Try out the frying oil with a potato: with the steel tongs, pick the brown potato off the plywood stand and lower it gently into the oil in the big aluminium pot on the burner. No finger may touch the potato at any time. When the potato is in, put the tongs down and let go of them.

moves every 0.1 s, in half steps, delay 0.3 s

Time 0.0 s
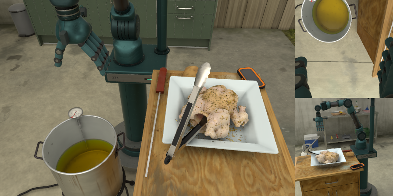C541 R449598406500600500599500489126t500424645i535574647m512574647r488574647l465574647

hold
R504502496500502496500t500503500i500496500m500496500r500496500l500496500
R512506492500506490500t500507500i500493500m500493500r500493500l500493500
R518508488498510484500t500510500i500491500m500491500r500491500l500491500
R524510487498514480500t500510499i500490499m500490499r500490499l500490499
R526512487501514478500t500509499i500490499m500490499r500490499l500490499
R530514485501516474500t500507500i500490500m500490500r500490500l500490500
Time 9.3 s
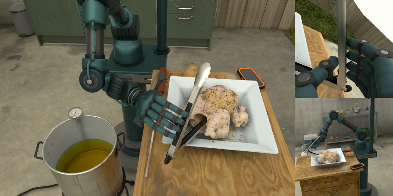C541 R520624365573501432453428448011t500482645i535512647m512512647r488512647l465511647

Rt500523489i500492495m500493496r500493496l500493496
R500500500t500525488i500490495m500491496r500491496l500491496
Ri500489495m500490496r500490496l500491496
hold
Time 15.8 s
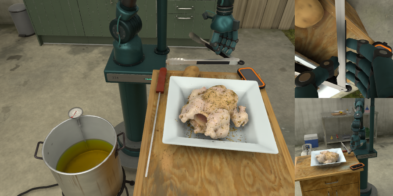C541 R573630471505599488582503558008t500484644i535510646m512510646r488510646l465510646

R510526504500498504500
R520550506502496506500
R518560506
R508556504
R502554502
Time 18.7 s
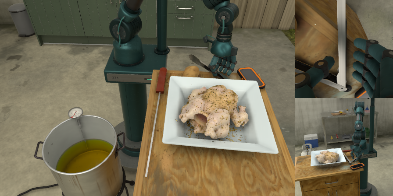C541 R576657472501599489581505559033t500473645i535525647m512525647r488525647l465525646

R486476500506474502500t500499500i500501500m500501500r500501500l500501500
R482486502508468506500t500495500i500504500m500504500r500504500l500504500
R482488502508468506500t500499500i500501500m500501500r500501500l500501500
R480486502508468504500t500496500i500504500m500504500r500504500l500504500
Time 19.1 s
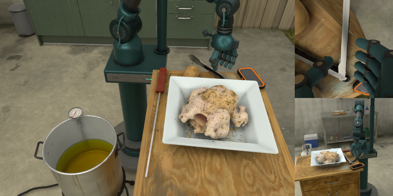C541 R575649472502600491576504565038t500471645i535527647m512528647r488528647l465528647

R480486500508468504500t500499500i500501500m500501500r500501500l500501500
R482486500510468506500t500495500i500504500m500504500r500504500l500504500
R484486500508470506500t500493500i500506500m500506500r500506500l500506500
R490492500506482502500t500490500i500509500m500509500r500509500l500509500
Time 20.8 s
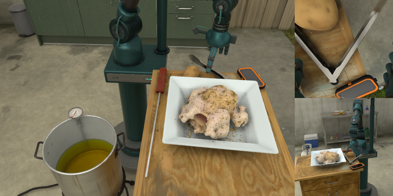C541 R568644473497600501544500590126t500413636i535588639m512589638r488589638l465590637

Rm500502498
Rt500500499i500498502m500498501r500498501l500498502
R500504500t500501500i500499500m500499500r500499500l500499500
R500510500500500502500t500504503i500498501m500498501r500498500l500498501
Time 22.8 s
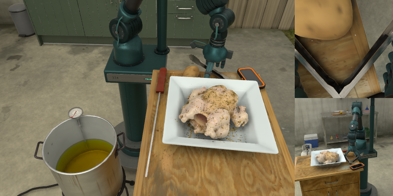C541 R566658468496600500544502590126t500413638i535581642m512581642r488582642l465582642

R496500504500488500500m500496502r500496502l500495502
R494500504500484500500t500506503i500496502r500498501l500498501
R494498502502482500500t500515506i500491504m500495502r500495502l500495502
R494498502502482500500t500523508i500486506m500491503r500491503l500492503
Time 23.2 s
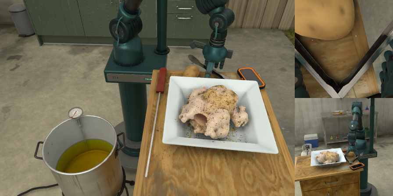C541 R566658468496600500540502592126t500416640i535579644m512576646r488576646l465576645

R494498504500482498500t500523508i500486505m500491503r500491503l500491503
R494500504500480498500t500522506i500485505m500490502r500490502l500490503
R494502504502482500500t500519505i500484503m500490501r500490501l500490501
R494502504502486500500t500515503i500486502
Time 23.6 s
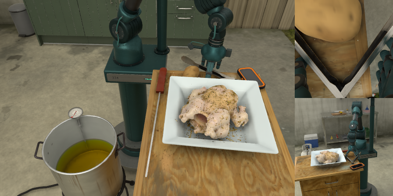C541 R564658469496600500528501596122t500429646i535573646m512569648r488569648l465570648

R496502502500490500500t500513502i500488502m500495500r500495500l500495500
R498502502500494500500t500512501i500491501m500497500r500497500l500497500
Rt500509500m500498499r500498499
Rt500505499i500493500l500499499
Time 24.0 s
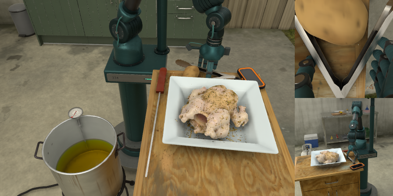C541 R563658469497600500516500599098t500442650i535561649m512558650r488558650l465558650

Rt500500497i500497499m500500498
Rt500497497r500501498l500501498
R500500500t500495496i500497499m500501498
R500496500502498500500l500500498
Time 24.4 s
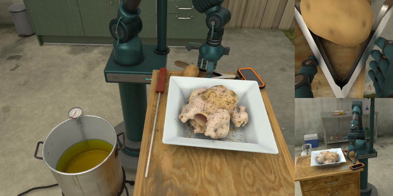C541 R563658469497600500514500599091t500446650i535558649m512555649r488555649l465556649

R500494500504498500500t500499499i500497500m500500499r500500499
R498492500506496500500t500502501i500499500m500500501r500499500l500500501
R498494500506494500500t500505502m500498501r500498501l500499501
R498494502504494500500t500505502i500499501m500499501r500499501l500499501
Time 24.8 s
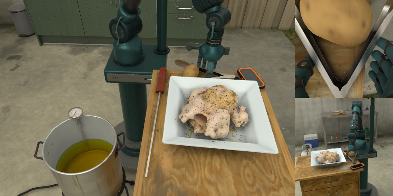C541 R563658470496600501513499599098t500440646i535559647m512556647r488556647l465556647

R498496502502494498500t500500498i500501500m500502499r500502499l500502499
Rt500501498i500499500r500502499l500503499
R498500500500496500500t500506499i500496500m500500499r500500499l500501499
Rt500513500i500492501m500497500r500496500l500498500
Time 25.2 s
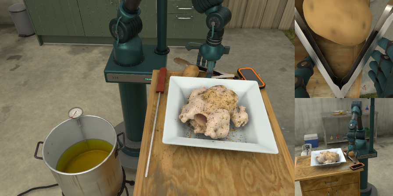C541 R563656470496600504510496599096t500440647i535562647m512555648r488555648l465556648

Rt500514501m500496501l500497501
Rt500513500i500491501m500495500r500495500l500496500
Rt500509500i500491501m500496500l500496500
Rt500508500i500491501m500496500
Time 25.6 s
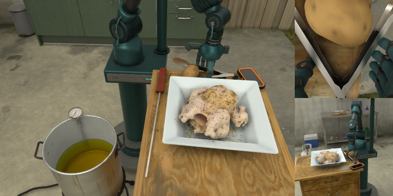C541 R562656470497600504507496600092t500444645i535561647m512555647r488554647l465557647

Rt500508500i500491501m500496500r500497500l500497500
Rt500508500i500492500r500497500l500497500
Rt500509499i500492500m500496500r500496500l500496500
Rt500509499m500496500r500496500l500496500
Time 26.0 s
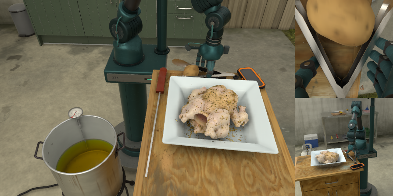C541 R562656470497600504507496600083t500450645i535557647m512551647r488550647l465553647

Rt500510499i500491500m500495500r500496500l500496500
Rt500510499i500490500r500497500
R500498498t500510499i500489500m500494500r500497500l500497500
R498498496t500511499i500488500m500493500r500497500
R494498490l500497500
R490500488t500512499i500488500m500493500r500498500
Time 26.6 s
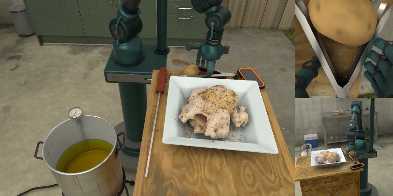C541 R562656470497600504507496600076t500452645i535555647m512549647r488545647l465547647

R490500486
R494500488
R498500492
R504498494
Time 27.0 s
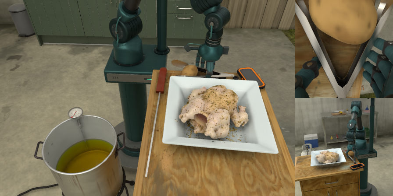C541 R561656468497600504507496600073t500453645i535554646m512547647r488542647l465544647

R508498496t500512499i500487500m500492499r500498499l500499499
R510500498
R508500500
hold
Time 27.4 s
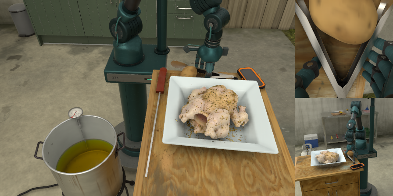C541 R561656466497600504507496600073t500453645i535554646m512547647r488542647l465544647

hold
hold
R496498500
R490498500
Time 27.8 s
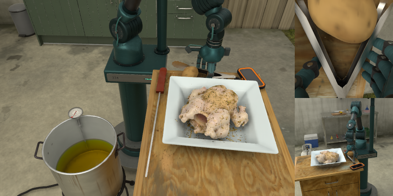C541 R562656466497600504507496600072t500453644i535553646m512546646r488541646l465542646

R484500502
R480500502
R482498502
R484498502
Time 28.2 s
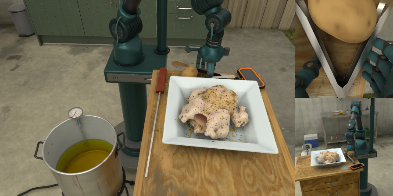C541 R561656466497600504507496600072t500453644i535553646m512546646r488541646l465543646

R490498502
R494500500
R500500500
R504500500
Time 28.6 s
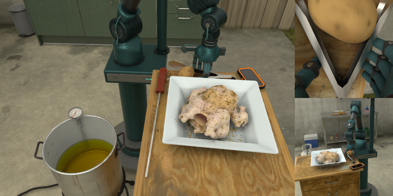C541 R557656467497600504507496600072t500453644i535553646m512546646r488541646l465543646

R508498500
R508498500
R510500498
R510500498t500514499i500487500m500492500r500497500l500497500
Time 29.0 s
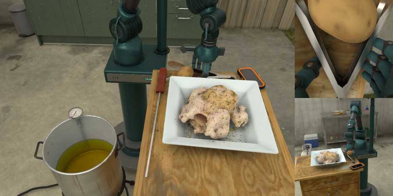C541 R557656467497600504507496600072t500453644i535553646m512546646r488541646l465543646

R508500498
R508500500i500487500m500491500r500496500l500497500
R508500500
R508502500
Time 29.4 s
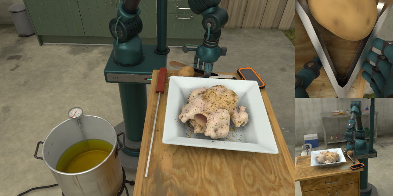C541 R559656466497600504507496600069t500455644i535551646m512545646r488540646l465542646

R508502498
R506502498
R504500500t500514499i500488500m500492500r500496500l500497500
R502500500
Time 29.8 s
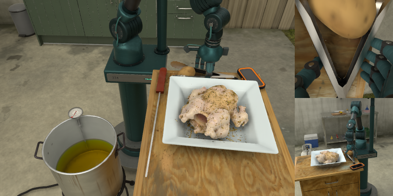C541 R561656466497600504507496600066t500456644i535549646m512543646r488538646l465540646

R502500500
hold
hold
hold
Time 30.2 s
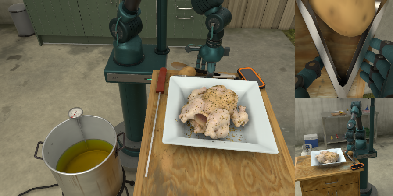C541 R562656466497600504507496600064t500457644i535547646m512542647r488537646l465538646

hold
hold
hold
Rt500513499i500489499m500491499r500496500l500497500
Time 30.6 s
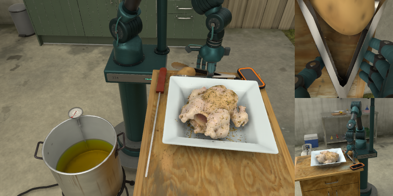C541 R562656466497600504507496600062t500459644i535546647m512541647r488536646l465537646

Ri500489499m500491499r500495500l500495500
Rt500511499i500489499m500490499r500494500
Rt500512498i500489499l500496500
hold
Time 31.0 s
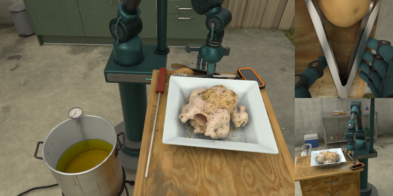C541 R562656466497600504507496600054t500463644i535542647m512538647r488534646l465536646

hold
hold
R500502500t500509499i500493500m500494500r500498500
R500504502498500500500t500503500i500498500m500498500r500499500
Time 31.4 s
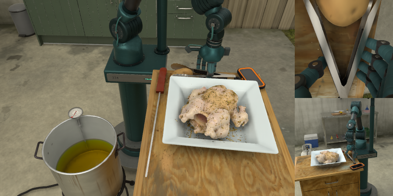C541 R562656466497600504507496600053t500463645i535540646m512536647r488533646l465532646

R500506502496500500500t500499500i500501500m500501500r500501500l500501500
R500508504494500500500
R500508504494500500500t500499500i500501500m500501500r500501500l500502500
R500506504494500500500m500501500r500501500l500502500
R500504504t500498500i500502500m500503500r500503500l500504500
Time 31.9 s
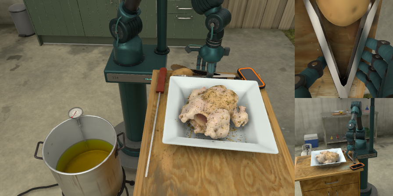C541 R562657466497600502507498600056t500461645i535542647m512538647r488534647l465531646

Rt500495500i500506500m500507500r500510500l500510500
R500502500t500491499i500511499m500510499r500514499l500513500
Rt500490499i500511499m500511499r500513499l500512500
Rt500492499i500507500m500508499r500506500
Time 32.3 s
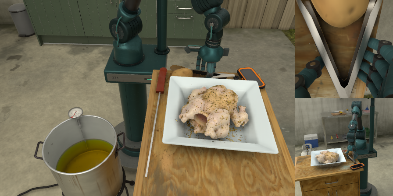C541 R562658467497600499507501600063t500457645i535545647m512541647r488537647l465534646

Rt500495499r500501500
hold
Rt500508500i500496501m500497501r500498500l500498500
R498498502500498502500t500517500i500493501m500493501r500495500l500495500
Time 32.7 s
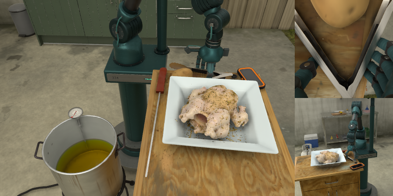C541 R562658467497600499507501600087t500446644i535559646m512554646r488550646l465547647

R496496504500496502500t500526499i500489501m500490501r500491500l500491500
R494494504500492502500t500530497i500485501m500487501r500488500l500490500
R492494506500488502500t500524497i500486501m500488500r500489500
R490496508500486502500i500489500m500489499r500489499l500494499
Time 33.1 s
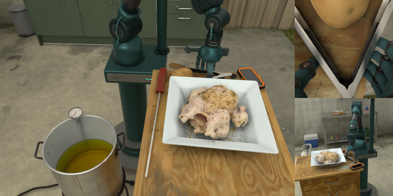C541 R562658467497600499507501600084t500448644i535559646m512553646r488548646l465546647

R488496510502486504500t500517496i500486499m500484498r500485498l500488499
R490498508502488504500t500511498i500492499m500489499r500489499l500490499
R492498506502492502500t500507499i500496500m500494500r500494500l500494500
R496498504500494500500t500503499i500501500m500499500r500499500l500501500
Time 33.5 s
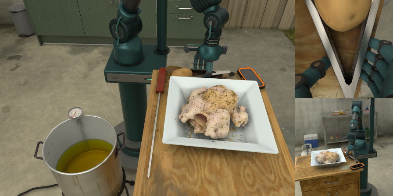C541 R560657468495600499499501600053t500469643i535545647m512542647r488539646l465537646

R498498502t500501499i500502500m500502500r500502500l500503500
Rm500502500r500502500
Ri500501500
Rt500509499i500496500m500495500r500495500l500496500
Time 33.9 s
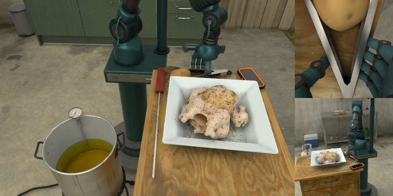C541 R558657470494600499492500600054t500467644i535544647m512540647r488537646l465534646

Rt500519496i500491499m500490499r500491499l500491499
Rt500527493i500487499m500487499r500488499l500488499
Rl500490498
Rt500525492i500488499m500488498r500488498l500489498
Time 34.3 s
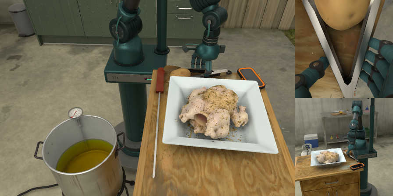C541 R558657470494600499492500600057t500465644i535546647m512542647r488539647l465536646

Rm500488499
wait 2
R502500500
R504500500
R508498500
R510498500
R508496502
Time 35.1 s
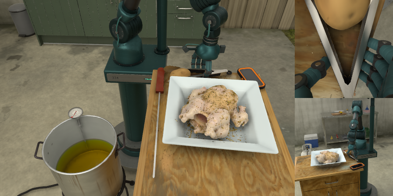C541 R559657470494600499492500600051t500469644i535543647m512540647r488537646l465534646

R504492502
R504484500
R502482500
R502482500500500502500
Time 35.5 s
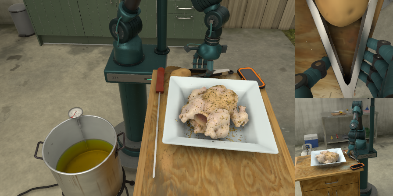C541 R560657470494600499492500600050t500469644i535542647m512539647r488536646l465533646

R500484500
R500490500
R500494500
hold
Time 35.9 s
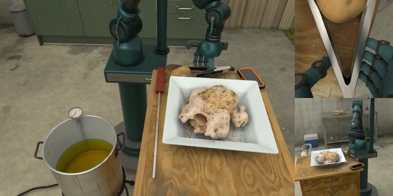C541 R561653470494600499492500600049t500470644i535541647m512538647r488536646l465533646

hold
hold
R498496498
R498492496
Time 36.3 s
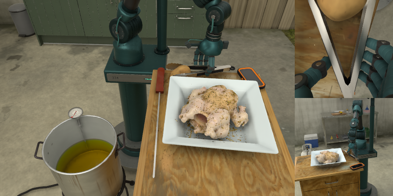C541 R561653470494600499492500600048t500470644i535541647m512538647r488535646l465533646

R500488494
R500486494500500502500
R500488496
R500490496
hold
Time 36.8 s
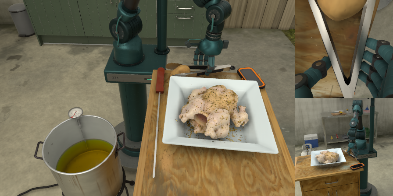C541 R561651469494600499492500600048t500470644i535541647m512538647r488535646l465533646

hold
hold
R500494500500500496500
R498488500500500490500
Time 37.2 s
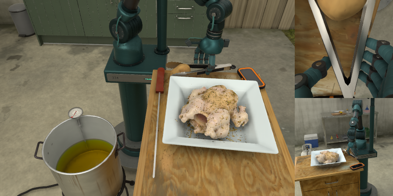C541 R561650469493600499492500600048t500470644i535541647m512538647r488535646l465533646

R496478500502500484500
R496474500503500478500
R494468500503500472500
R490466498503500468500
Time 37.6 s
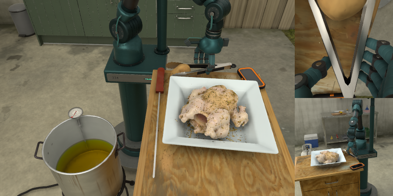C541 R561649468496600499492500600048t500470644i535541647m512538647r488535646l465533646

R486464498505500464500
R486466498505500464500
R484466498503500464500
R482468500503500464500
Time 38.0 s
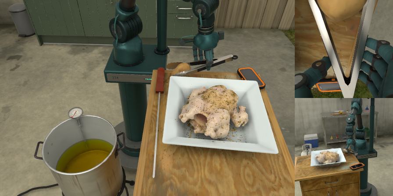C541 R560644469514599501492500600048t500470644i535541647m512538647r488535646l465533646

R482470500505500466500
R482476498505500470500
R484480498503498478500
R488486498500498484500
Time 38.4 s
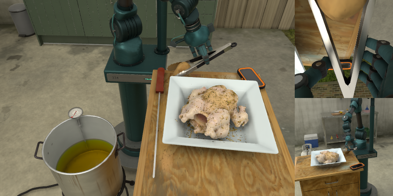C541 R557635468543590503492500600048t500470644i535541647m512538647r488535646l465533646

R494492500500500492500
hold
hold
hold
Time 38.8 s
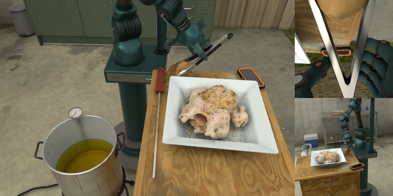C541 R554631468558582505491500600048t500470644i535541647m512538647r488535646l465533646

R502500498500502506500
R506500496500506512500
R508494492500510514500
R504488488500514514500
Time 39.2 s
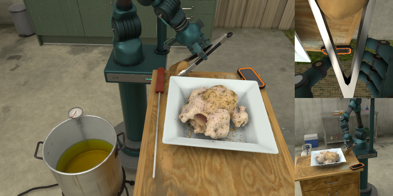C541 R554631468559580505492500600048t500470644i535541647m512538647r488535646l465533646

R496484484500520514500
R491480478500526514500
R479480472502530514500
R467480467502532514500
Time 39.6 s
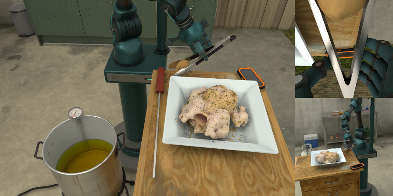C541 R555630466552586500500500600048t500470644i535541647m512538647r488535646l465533646

R455482465502532512500
R445484463502530510500
R435488458502530508500
R429492456502532508500
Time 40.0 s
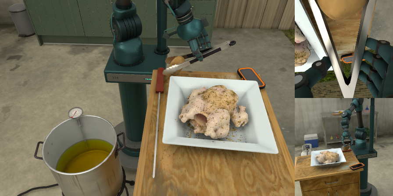C541 R549626459542590491522499597048t500470644i535541647m512538647r488535646l465533646

R427496456502532506500
R425496456500532504500
R421498456500532502500
R421500456500532502500
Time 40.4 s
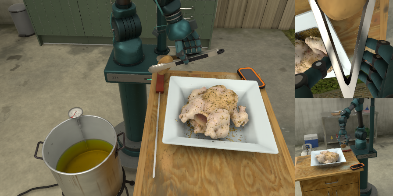C541 R535624451535592484544499590048t500470644i535541647m512538647r488535646l465533646

R419502456500530502500
R419504458500530502500
R419506458500532502500
R419508458500532502500
